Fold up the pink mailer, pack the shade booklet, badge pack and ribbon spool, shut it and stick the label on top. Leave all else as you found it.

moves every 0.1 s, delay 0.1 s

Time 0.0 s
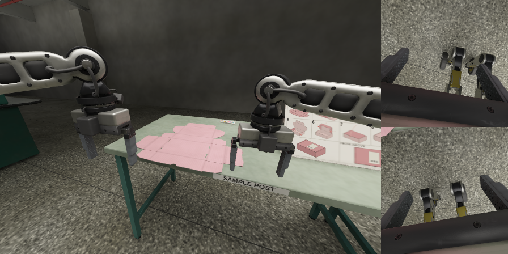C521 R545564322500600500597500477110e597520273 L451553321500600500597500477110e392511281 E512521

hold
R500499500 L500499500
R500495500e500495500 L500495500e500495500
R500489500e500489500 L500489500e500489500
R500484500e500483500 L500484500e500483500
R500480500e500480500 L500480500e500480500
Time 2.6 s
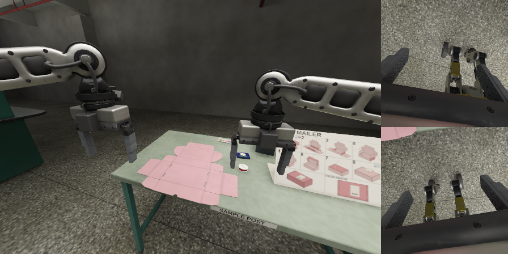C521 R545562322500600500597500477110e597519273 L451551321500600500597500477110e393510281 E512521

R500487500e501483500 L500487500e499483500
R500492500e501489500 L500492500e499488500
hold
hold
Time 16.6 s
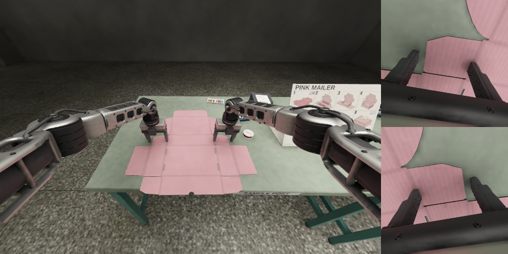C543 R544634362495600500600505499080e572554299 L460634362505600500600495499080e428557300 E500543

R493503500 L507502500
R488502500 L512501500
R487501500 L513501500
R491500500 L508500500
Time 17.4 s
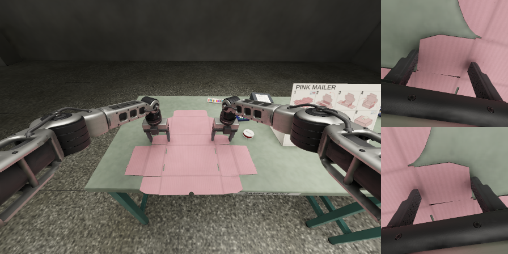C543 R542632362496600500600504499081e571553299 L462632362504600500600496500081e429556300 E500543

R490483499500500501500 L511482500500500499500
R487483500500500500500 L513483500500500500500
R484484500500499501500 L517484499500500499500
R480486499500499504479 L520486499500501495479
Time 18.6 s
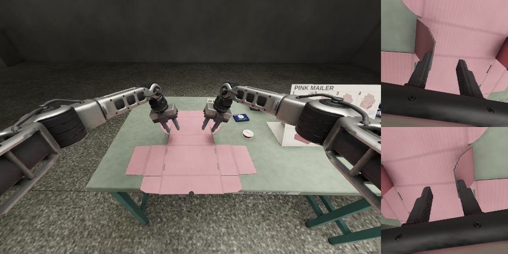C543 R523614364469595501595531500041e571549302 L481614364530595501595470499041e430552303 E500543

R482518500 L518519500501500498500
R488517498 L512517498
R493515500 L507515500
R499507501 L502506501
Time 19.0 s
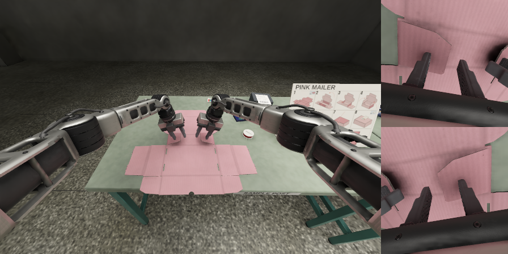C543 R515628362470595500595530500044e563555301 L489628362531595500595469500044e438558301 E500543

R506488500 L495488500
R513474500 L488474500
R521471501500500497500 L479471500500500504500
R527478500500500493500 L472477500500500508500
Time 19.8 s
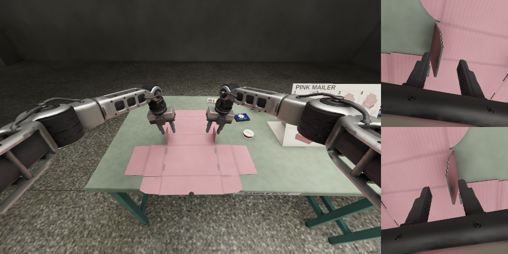C543 R530618362483599500599517500044e573547300 L473618362516599500599484499044e427550301 E500543

L500500500
hold
hold
hold
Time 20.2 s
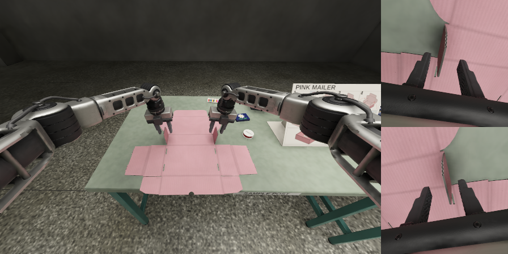C543 R532618362486599500599514500044e574547300 L471618362514599500599486500044e426550301 E500543

R499501500
hold
hold
hold
R502485494500500496516 L498485494500500504516
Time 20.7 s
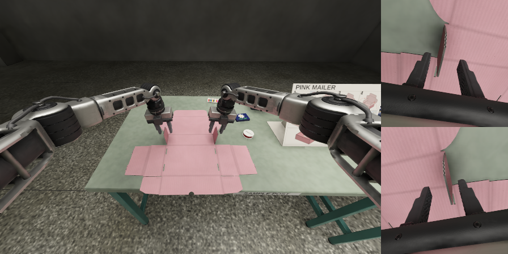C543 R532618362486599500599514500044e574547300 L471618362514599500599486500044e427550301 E500543

R505471485500500493536e515475500 L496471486500500507536
R507475470500500494500e528475494 L493475470500500506500
R509489455500500496500e539487487 L491489455
R511498446e541492483 L491498446499500501500
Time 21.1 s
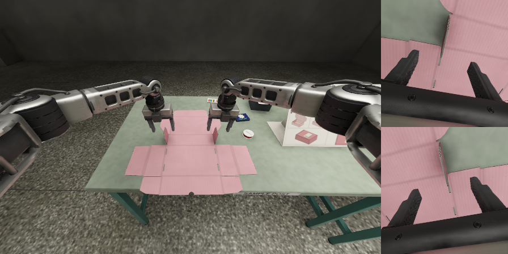C543 R533610357492600501600508500080e581539299 L470610357507600501600493499080e420545300 E500543

R511501442 L491502441
R511505440 L490506439
R512510439 L489511439
R512520445 L489520445
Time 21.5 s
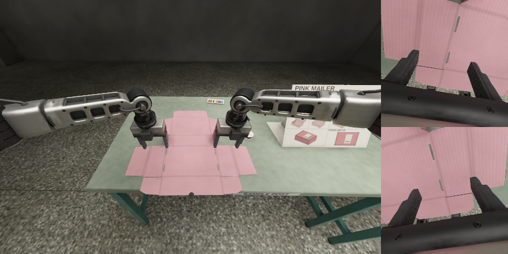C543 R538611330495600501600505500080e598538290 L465610330505600501600495499080e402545291 E500543

R512534453 L488534452
R510541464 L490541465
R507540476 L494541476
R504533487 L497533487
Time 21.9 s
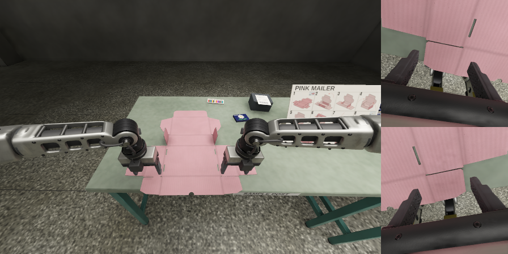C543 R543623309495600501600505500080e608543282 L460623310506600500600494499080e393550282 E500543

R501524496 L499524495
R498515500 L502515500
R497508500e495502505 L503508500
R494503500 L506503500
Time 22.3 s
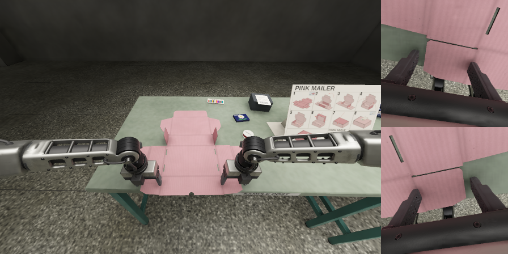C543 R543635306495600500600505500080e607549281 L460635306506600500600494499080e393555281 E500543

R490503500 L509502500500500500500
R489502500 L510501500
R491501500 L508501500
R494498500 L506497500
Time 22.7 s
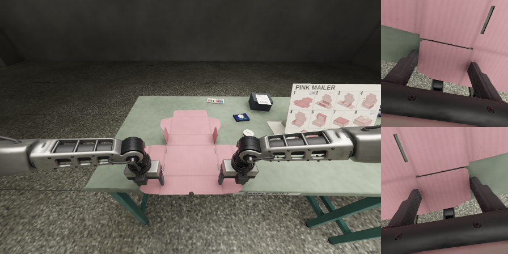C543 R542634306497600500600503500080e604548284 L462634306504600500600496499081e395556283 E500543

R494493500 L505492500
R493486500 L506486500
R492482500 L508482500
R490482500 L510482500500500499500
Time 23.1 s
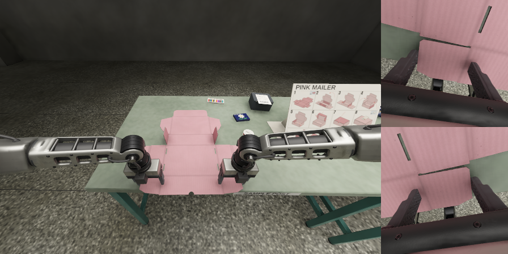C543 R541631306497600500600503499082e605547284 L462631306503600500600497500082e395555283 E500543

R488483500500500501500 L512483500
R485484500 L516484500
R481485500500499503478 L519485500500501496478
R479488500500499510500 L521488500500501490500
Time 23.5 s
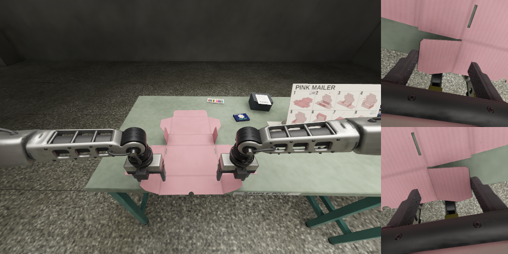C543 R539625306498600500600502499082e603544285 L464625306502600500600498500082e397552285 E500543

R477491500500499519464 L525491500500501481470e489499491
R472500500499499523500 L527501500500501477500
R471511500499499522500 L527511500499501479500
R471519500499499516500 L527519500498501485500
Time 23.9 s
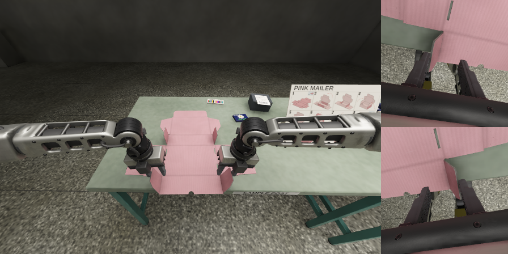C543 R532615308483598501598517499045e606542284 L471615308518598502598482500045e394550285 E500543

R472509502 L528525500
R474508500500500503500 L529518501501500495500
R478513499e481507513 L523514500
R483518500 L517518500
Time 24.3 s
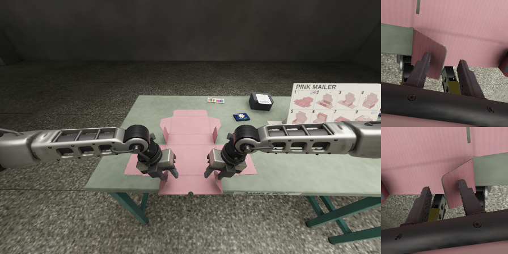C543 R520621306470595500595530500044e603548285 L483621306530595499595470500044e399555286 E500543

R487521500 L512520501
R493517500 L507516500
R497510500 L503509500
R504494500 L497494500
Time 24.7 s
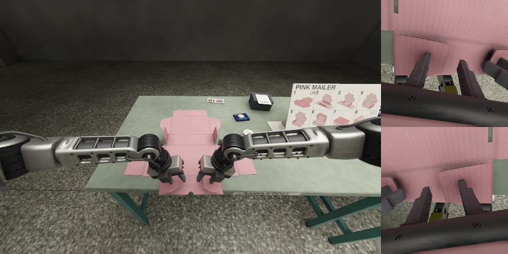C543 R514629306469595500595531500044e597552288 L489629306531595500595469500044e404560288 E500543

R510478500 L490478500
R519472501500500497500 L481471500500500503500
R525475500500500493500 L475475500500500507500
R531484500500500490500 L469485500500500510500
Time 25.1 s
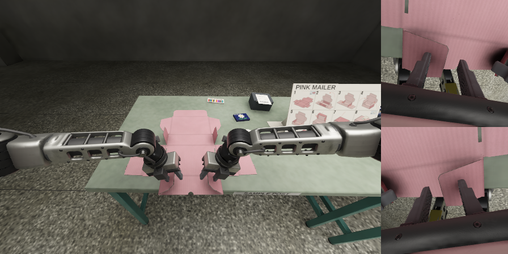C543 R519622306471596500596529500044e601548287 L484622306529596500596471500044e400556287 E500543

R535493501500500488500 L465494500500500512500
R526499500500500491500 L474498499500500509500
R510500500500500496500 L490500500500500504500
hold
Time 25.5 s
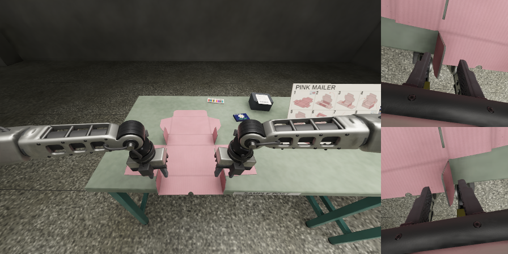C543 R532618306485599500599515499044e605542284 L472618306515599500599485500044e395551285 E500543

hold
R500501500 L500500500
hold
hold
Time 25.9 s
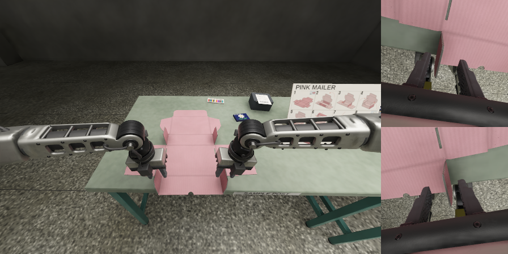C543 R532618306486599500599514500044e605542284 L471618306514599500599486500044e396551285 E500543

R501501500
hold
hold
R501514495511501494490 L497514495511499506490
R501526490522502490486 L496526491522499511486
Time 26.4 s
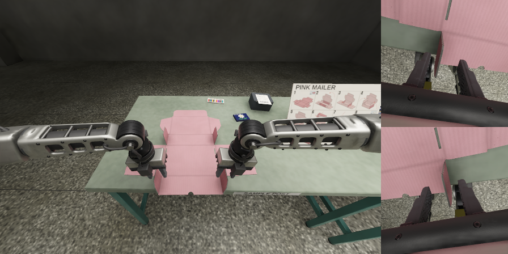C543 R532618306486599500599514500044e605542284 L471618306514599500599486500044e396551285 E500543

R498528491522501491500 L499529492522499509500
R497525496516501494470 L501526497516499506470
R498516500509501497500 L501516499508499503500
L501505499502500501500
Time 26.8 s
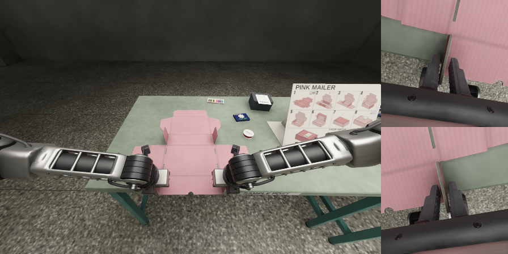C543 R532629303499596529600501500003e599551287 L470629303501596529600499499003e400559285 E500543

hold
R500506501498500500500 L500505500
R500505501494500500500 L500504500493500500500
R500502502487500500500 L500501501487500500500
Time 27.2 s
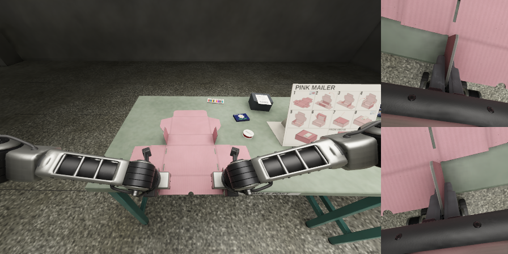C543 R532630303501595531600500499003e599551288 L471629304500595532600500499002e401559286 E500543

R500499504479500500500 L499498503478500500500
R501497506471500500500 L499496505471500500500
R501496508468500500500 L499495507467500500500
R501496509467501500500 L499496508466500500500
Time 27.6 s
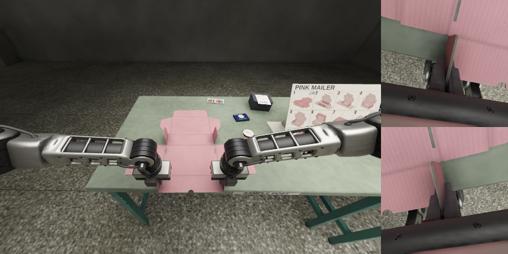C543 R532628304501600510600499499003e597547290 L470628305500600510600501499003e402555289 E500543

R500498510467501500500 L499497508467500500500
R500499510469501500500 L499498508468499500500
R500501509473500500500 L499500507473499500500
R500502507479500500500 L500501506478500499500
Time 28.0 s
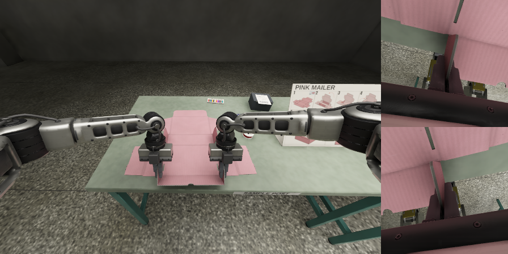C543 R532623308500590457600499500003e588548295 L471623309499591458600501499002e412555295 E500543

R500504504487501501500 L500502503486500499500
R500505501494501501536 L500503500494500500536
R500506498502500500500 L500504497501500500500
R499502497507500501500 L500502496507500500500
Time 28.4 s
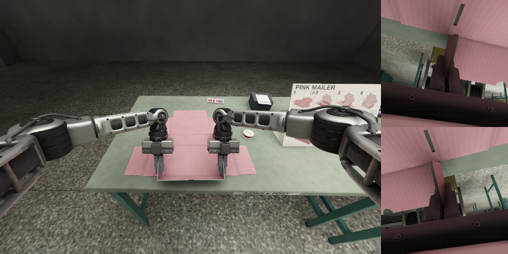C543 R532623310500580439600500499013e580552297 L471622311499580440600500499002e420557298 E500543

R500487499512501501500 L499485499514500499500
R501476502515501501500 L499470503519500499500
R501467507519500501500 L499463517524500500500
R501464514520500500500e520468494 L499466533526500500500
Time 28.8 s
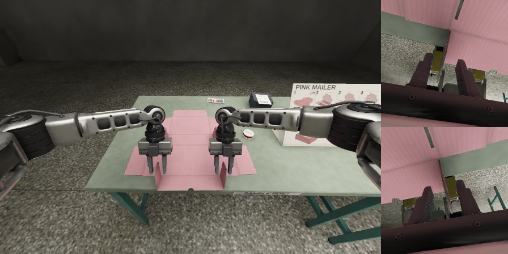C543 R532619310500588453600500499039e587547295 L470617310499590456600500499038e412552295 E500543

R501472527515500500500e505476500 L499480548521500500500e500479504
R501485539507500500500e490489506 L498496559514500500500
R500494545503500500500 L499504564511500500500
R500497546 L500507563511500500496
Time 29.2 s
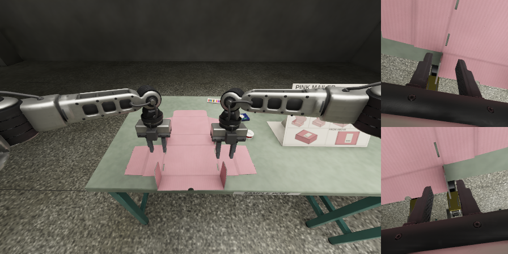C543 R533607321500597474600500499039e590537295 L470608330499599487600500499038e411544297 E500543

R500498545 L500516558509500500500
R500499544 L500529551506500500496
R500499539 L501539540
R500499530501500500500 L502541528
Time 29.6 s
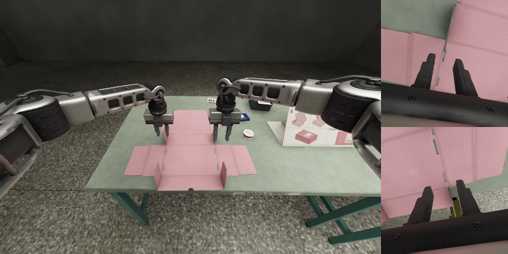C543 R533606341500597475600500499039e578538300 L470615355500600499600500499030e425547302 E500543

R500499516 L502535514
R499500505 L502526504501500500470
L502515500
hold
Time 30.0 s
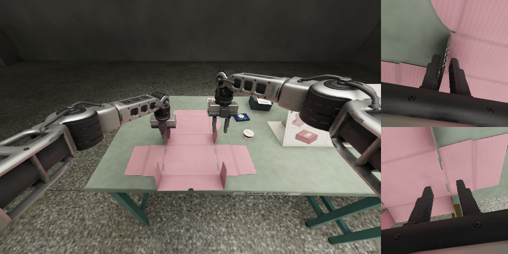C543 R533605349500597475600500499039e570539302 L471628363500600500600500499016e438554302 E500543

hold
hold
L501504499505500499500
L500503499510500499500
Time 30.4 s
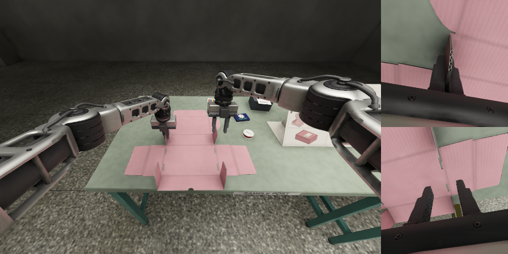C543 R533605349500597476600500499039e570539302 L471629363499600500600501499002e439554302 E500543

L500501498516500500500
L500500497520500500500
L500500496522500500500
L500500495523500500500
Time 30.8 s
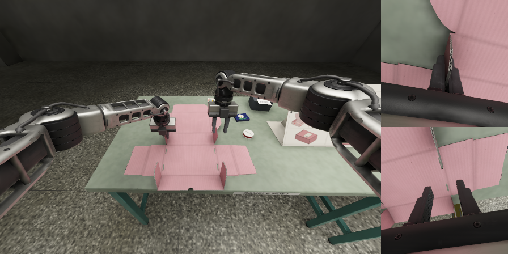C543 R533605349500597476600500499039e570539302 L471628363499599517600501500003e425552301 E500543

L500500494523501499500
L500501494522501499500
L500501493520500500500
L500501493520500500500
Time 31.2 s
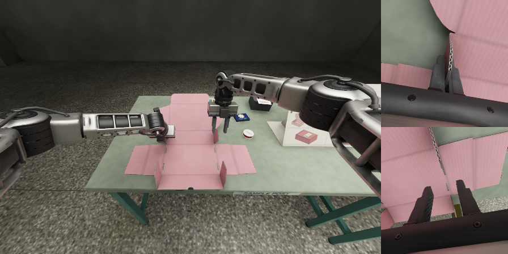C543 R533605349500597476600500499039e570539302 L471625361500585552600500499002e414552296 E500543

L501502494517501500500
L501502495514500500500e500500500
L500503497508500500500e503492504
hold
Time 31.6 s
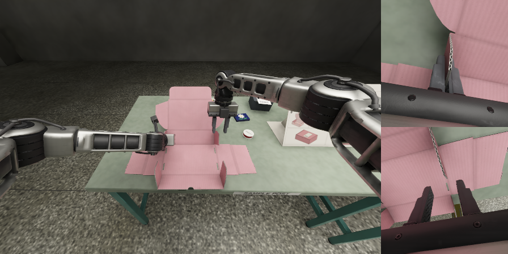C543 R533605349500597476600500499039e571539302 L471625359500570571600500499002e411555294 E500543

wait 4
R500500501
hold
R500500501
hold
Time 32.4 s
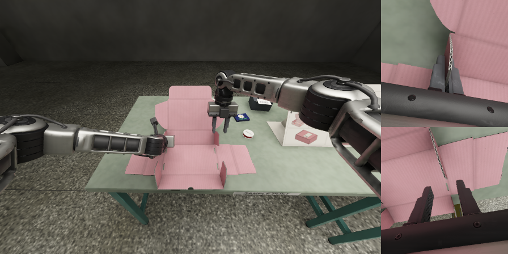C543 R533605349500597476600500499039e570539302 L471625358500567574600500499002e411553295 E500543

hold
R499522497500499500496
R498542493500500500492
R498543492500500500500
R498531494501500500470
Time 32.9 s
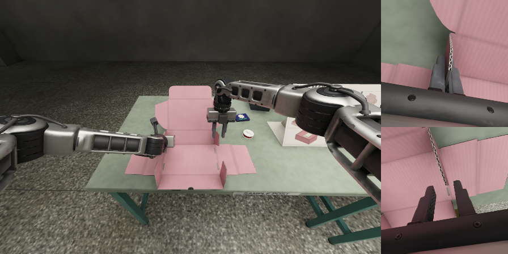C543 R532614348500597476600500499031e570544302 L471625358500567574600500499002e411553295 E500543

R499517497
R500506499500500500500
hold
L500503499500500500536
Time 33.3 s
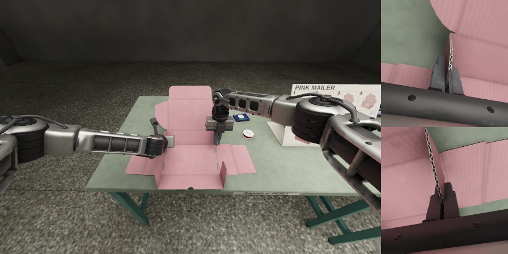C543 R532622347500597477600500499002e569548302 L471625358500567575600500499002e411554295 E500543

hold
L500503500
hold
L501499499499500500500
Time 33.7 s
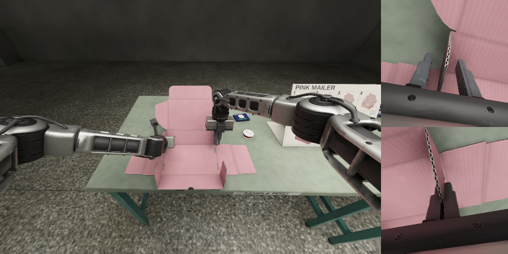C543 R532622346500597477600500499002e569547301 L471625358500567575600500499038e411554295 E500543

L500490489494500500500
L499481478489500500500
L498482464488500500500
L499489452488500500500
